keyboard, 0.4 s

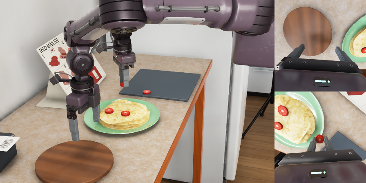R -69 555 1346, 0 100 0, -35 0 94, 27. L -169 547 985, 0 100 0, 41 0 91, 110. Base. Camera 644, -1 41 91, 100 3 0

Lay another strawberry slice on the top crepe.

R> a20 f23 s75 x1 L> s1
